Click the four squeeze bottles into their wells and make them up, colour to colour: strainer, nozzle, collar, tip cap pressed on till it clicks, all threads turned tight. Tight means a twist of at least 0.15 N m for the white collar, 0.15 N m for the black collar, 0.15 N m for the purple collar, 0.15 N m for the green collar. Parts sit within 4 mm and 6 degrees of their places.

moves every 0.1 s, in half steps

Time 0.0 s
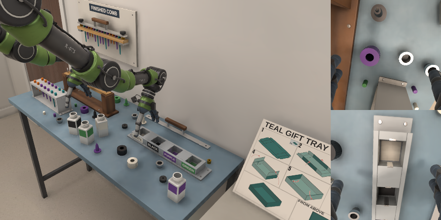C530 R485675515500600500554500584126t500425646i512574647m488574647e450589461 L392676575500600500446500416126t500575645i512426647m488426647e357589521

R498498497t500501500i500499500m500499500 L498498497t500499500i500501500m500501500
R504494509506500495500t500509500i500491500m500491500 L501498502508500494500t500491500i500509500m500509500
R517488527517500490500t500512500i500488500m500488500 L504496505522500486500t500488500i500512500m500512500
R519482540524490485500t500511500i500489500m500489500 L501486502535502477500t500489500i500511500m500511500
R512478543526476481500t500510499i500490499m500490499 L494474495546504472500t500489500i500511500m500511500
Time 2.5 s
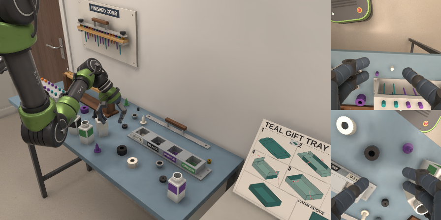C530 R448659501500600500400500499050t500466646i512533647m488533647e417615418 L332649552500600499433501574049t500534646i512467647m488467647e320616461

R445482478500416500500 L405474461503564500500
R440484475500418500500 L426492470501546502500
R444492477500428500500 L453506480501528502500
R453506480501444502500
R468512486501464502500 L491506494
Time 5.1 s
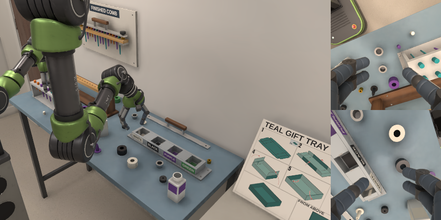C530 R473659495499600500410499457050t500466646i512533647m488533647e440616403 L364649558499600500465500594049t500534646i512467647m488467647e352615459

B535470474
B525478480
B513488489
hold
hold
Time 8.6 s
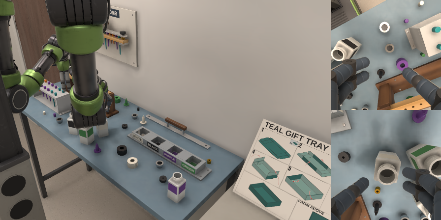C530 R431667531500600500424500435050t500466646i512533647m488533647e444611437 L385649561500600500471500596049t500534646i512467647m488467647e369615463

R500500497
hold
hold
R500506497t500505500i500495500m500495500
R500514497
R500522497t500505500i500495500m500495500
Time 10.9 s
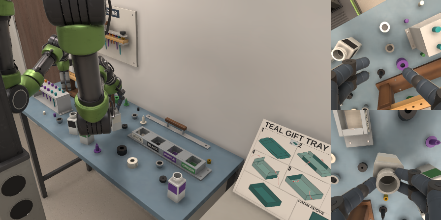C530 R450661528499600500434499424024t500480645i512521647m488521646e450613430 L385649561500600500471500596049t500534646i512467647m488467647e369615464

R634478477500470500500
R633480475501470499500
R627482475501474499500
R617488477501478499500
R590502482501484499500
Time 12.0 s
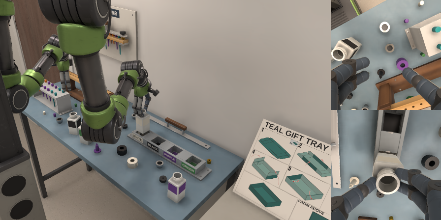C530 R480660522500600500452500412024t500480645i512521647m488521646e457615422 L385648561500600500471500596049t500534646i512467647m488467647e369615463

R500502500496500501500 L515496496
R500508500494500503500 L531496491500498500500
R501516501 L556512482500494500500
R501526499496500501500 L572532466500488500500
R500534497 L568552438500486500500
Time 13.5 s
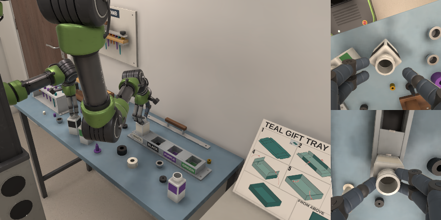C530 R481670523499600498452498412024t500481644i512521646m488521646e458614424 L397666534500600500457500590049t500534646i512467647m488467647e349608452

R498536487
R497536489
R498534490
R500528492
R498518493
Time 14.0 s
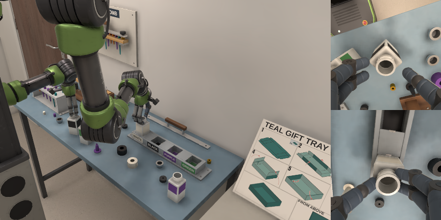C530 R481671523500600499452499412024t500480644i512521645m488521645e458615423 L397666533500600500457500590049t500534646i512467647m488467647e349608452

R500508494
R500500497
R501496499
R501494499
R500494497
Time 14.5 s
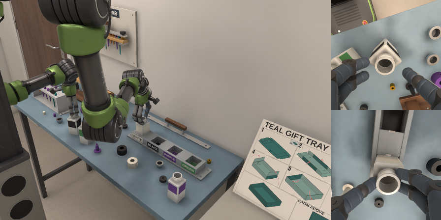C530 R481670523499600497452497412024t500481644i512522646m488522646e458615424 L397667534500600500457500590049t500534646i512467647m488467647e349609452

hold
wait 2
Rt500506498i500495499m500495499 L500508497t500495500i500505500m500505500
R500498497t500501500i500499500m500499500 L499516496
Rt500498500i500501500m500501500 L499524496t500495500i500505500m500505500
R500500497t500497500i500503500m500503500 L499528496t500495500i500505500m500505500
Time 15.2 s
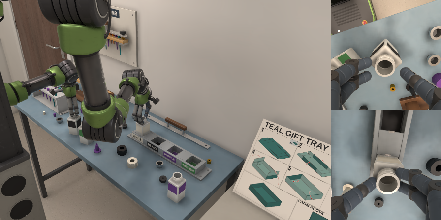C530 R481670523499600497452497412027t500479645i512523647m488523647e458615424 L397668534500600500457500590041t500530646i512472647m488472647e349608452

Rt500496500i500504500m500504500 L500526497t500495500i500506500m500506500
R500496497t500491500i500508500m500508500 L500520497t500495500
R501480493500504500500t500490501i500508500m500509500 L499512499t500495500i500506500m500506500
R505462480500508500500m500507500 Lt500495500i500506500m500506500
R516454454501518499500t500495500 Lt500495500i500506500m500506500
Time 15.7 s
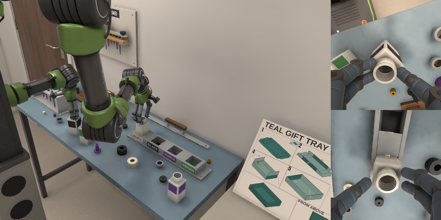C530 R481668522499600497451497413046t500469646i512531647m488532647e458615423 L397672534500600500457500590027t500523646i512478647m488478647e349609452

R529458422503528497500m500501500 Lt500498499i500502499m500502499
R541470392504542496500 Lt500493498i500505498m500505498
R549482372506554494500 L500496497t500488496i500509497m500509497
R554492361506566494500 L500472497t500487495i500510496m500510496
R556498356507572493500 L503440497500502500500t500487496i500511497m500511497
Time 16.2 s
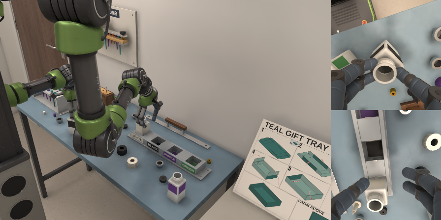C530 R488662505500600500432500427049t500466645i512532647m488533647e455616407 L397672534500600500457500590025t500521645i512479647m488480647e349609452

R554500355506578491500 L513404496500506500500t500487496
R554500355504582490500 L525380491500508500500
R556500356503584489500 L545370485500510500500
R556500356501584487500 L565374479500512500500
R556502356500584489500 L587390473499514501500
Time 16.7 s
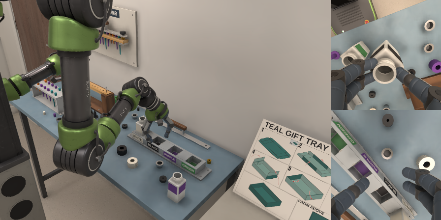C530 R500662474507600502403508478049t500466645i512532647m488533647e448615389 L403650532500600501462500592024t500521645i512480647m488480647e348610457

R556502356498580487500 L607408470499514501500
R557502358497576489500 L624428464500516500500
R557502358497570489500 L634446463500516500500
R556504362497562492500 L641462458499518499500
R552508369496554493500 L644474458499518499500
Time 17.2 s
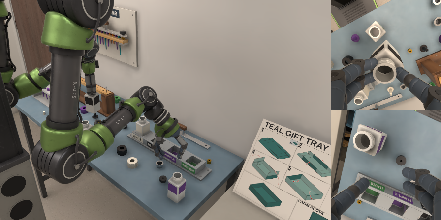C530 R511662446514599496405514528049t500466645i512532647m488533647e438612382 L427636526499600501472499596024t500521645i512480647m488480647e361615475

R538516398497538494500 L645484457499518499500
R526524430496526496500 L645492457499518499500
R514522463 L644500458499518499500
R505514483 L644506458499518499500
L644512458499518499500
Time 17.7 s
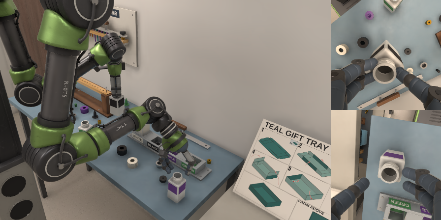C530 R517666432515599492412517545049t500466645i512532647m488533647e432611384 L455634518499600500484499599024t500521645i512480647m488480647e383616483

L642518457499518499500
L641526458499516499500
L637534460500516500500
L630550461500514497500
L621564464500514497500
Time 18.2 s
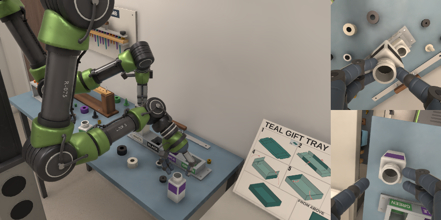C530 R517666432515598492412517545049t500466645i512532647m488533647e432611384 L484640510499600500495500600024t500521645i512480647m488480647e404611484

L599578470500512497500
L575586478499510499500
L544586487499508499500
L521578493
L506554497
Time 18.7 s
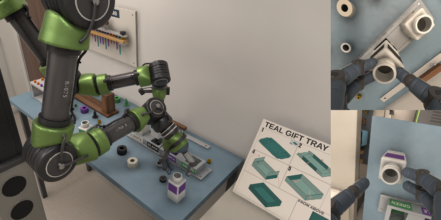C530 R517666432515598492412517545049t500466645i512532647m488533647e432611384 L499656505499600500502500600024t500521645i512480647m488480647e413608483

hold
hold
hold
hold
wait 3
R496498501 L497498503
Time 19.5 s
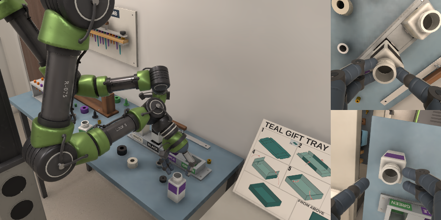C530 R517666432515598492412517545049t500466645i512532647m488533647e432611384 L499660505500600500502500600024t500521645i512480647m488480647e413608483

hold
hold
L496498501
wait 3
L496502499
L496508499499498499500
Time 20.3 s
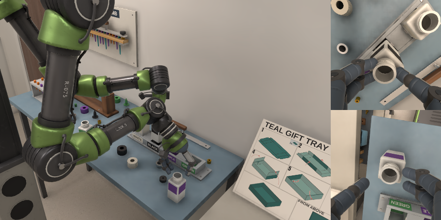C530 R517666432515598492412517545049t500466645i512532647m488533647e432611384 L499660506500600500502500600024t500521645i512480647m488480647e412608483

L496516499
L497524500
L497532500
L497538500
L497538500
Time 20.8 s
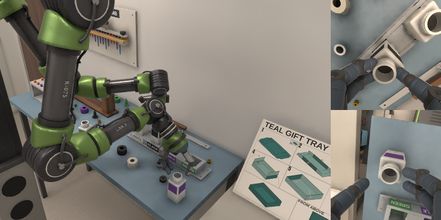C530 R517666432515598492412517545049t500466645i512532647m488533647e432611384 L499665506500600499501501600024t500521645i512480647m488480647e412608483

L497536500
L496528499
L496522499
L493518499
L493520499
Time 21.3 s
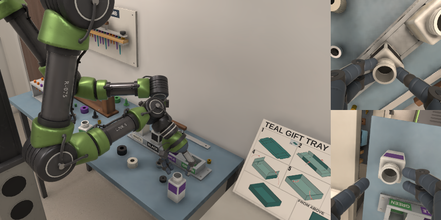C530 R517666432515598492412517545049t500466645i512532647m488533647e432611384 L499670506500600499501501600024t500521645i512480647m488480647e412608483

L490524499
L490528499
L490532499499500501500
L490536499
L490534499
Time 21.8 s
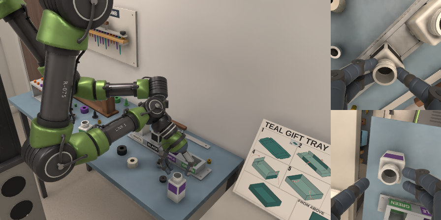C530 R517666432515598492412517545049t500466645i512532647m488533647e433611384 L499671506501600499501501600024t500521645i512480646m488480646e412608483

hold
L490526499
L492516500
L494506500
L497498500
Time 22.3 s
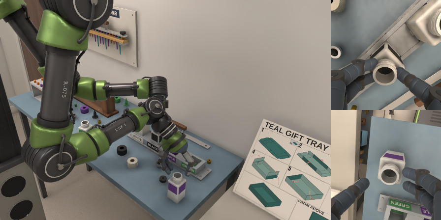C530 R517666432515598492412517545049t500466645i512532647m488533647e433611384 L499671506501600499501501600024t500521645i512480646m488480646e412608483

L497494500
L497494500
L497494500
hold
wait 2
R494508500t500505500i500495500m500495500 L497498500t500494498i500506498m500506498
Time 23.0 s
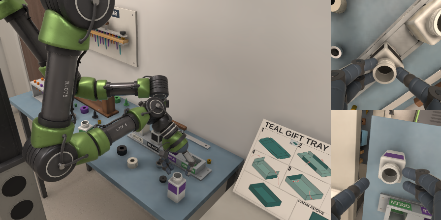C530 R517666432515598492412517545049t500466645i512532647m488533647e432611384 L499670506500600499501501600024t500521645i512480647m488480647e412608483

R494516500 Lt500500499i500501500m500501500
R494526500i500495500m500495500 Lt500502500i500498500m500498500
R494530500t500505500i500495500m500495500 Lt500503500i500497500m500497500
R496528499t500504500i500495500m500495500 L497500500t500503500i500496500m500496500
R497522500t500504500i500495500m500495500 L497496500t500508500i500492500m500492500
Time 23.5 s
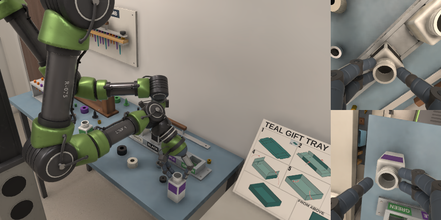C530 R517671432515598492412517545036t500473645i512526647m488526647e433611383 L499670506500600499501501600030t500524645i512477647m488477647e412608483

Rt500504500i500495500m500495500 L492480500t500510500i500490499m500490499
R497506500t500504500i500495500m500495500 L480462500500502500500t500508500
Rt500504500i500495500m500495500 L452454504500506500500
Rt500499500i500495500m500495500 L420460508500512497500i500498500m500498500
Rt500502499i500498499m500499499 L387472513500518497500
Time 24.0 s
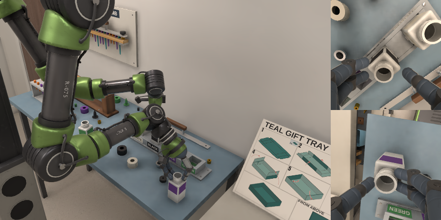C530 R517672432515599492412517545028t500476646i512520647m488520647e433611383 L493664506500600499504501600049t500534645i512467646m488467646e406610483

R497498500t500508497i500495498m500496498 L364484516501522496500
R497480503t500514495i500493497m500493497 L353492516501526496500
R497458511t500514496i500492498m500492498 L347498516501530496500
R498442537i500491497m500491497 L346500518499532496500
R500442566t500511497i500490497 L345502516499534496500
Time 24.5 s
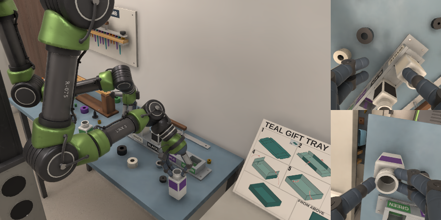C530 R516668434515598492412517545025t500479644i512520647m488521646e434611384 L466662510503600499522501598050t500534645i512467646m488467646e375616481

R500452600t500510497m500490497 L346502518500532494500
R502462624 L347502516500532494500
R502470639 L347502516500530494500
R502476644500502500500 L349502518500530497500
R501478646 L353502516500526497500
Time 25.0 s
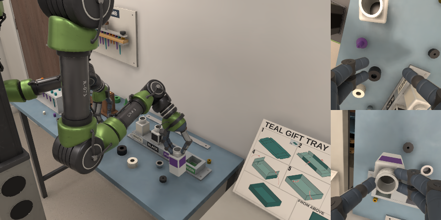C530 R517660457516598491412518545025t500479644i512520647m488520646e449616396 L436663513506600497542500591050t500534645i512467646m488467646e344611470

R499480644 L363506515500520497500
R499482641 L394516509500514497500
R499486630 L428524505
R500500600 L462522502501506499500
R501514568
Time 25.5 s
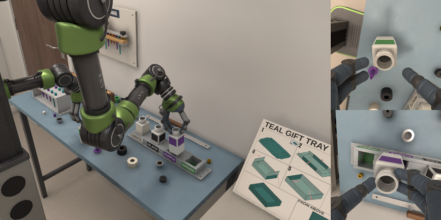C530 R517657484516598491413518546025t500479644i512520647m488520646e460615418 L416666515508600496552500586050t500534645i512467646m488467646e334602452

R501516534
hold
hold
R499500499503500500500
hold
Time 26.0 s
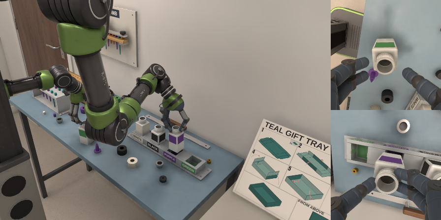C530 R517659489515598491413518546025t500479644i512520647m488520646e461615422 L415666515508600496552499585050t500534645i512467646m488467646e334602450

hold
hold
hold
hold
R500498494 L500500497
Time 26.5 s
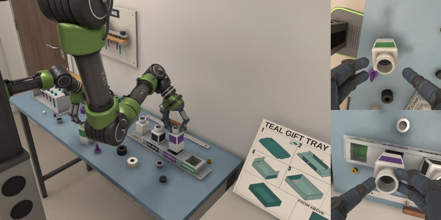C530 R517660489515599492413517546025t500479644i512520647m488520646e461615422 L415666516508600496552500585050t500534645i512467646m488467646e334602451

L501500496
hold
hold
hold
hold
R501504499502502507500
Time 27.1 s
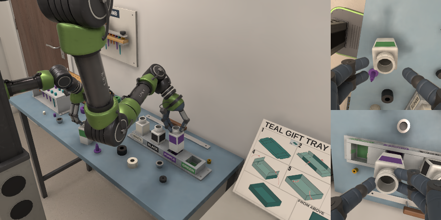C530 R517659488515599492413517546025t500479644i512520647m488520646e461615421 L416667515508600496552500585050t500534645i512467646m488467646e333602451

R501510499504502513500
R501518499504502513500
R500526497t500509498i500489496
R500534497
R500538497
